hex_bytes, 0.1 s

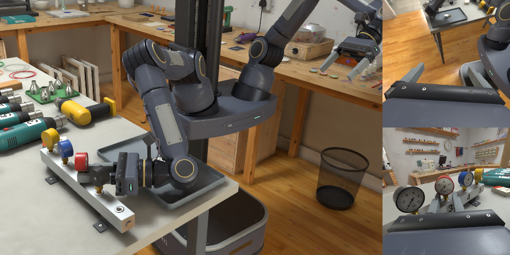R -219 477 723, -100 -1 -9, -9 0 100, 28. L 456 330 1106, -67 66 -34, -37 11 92, 110. Camera 545, 2 44 90, 100 -5 0

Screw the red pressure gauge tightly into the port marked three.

8007FF7CA800800800BE9800800800800800800000
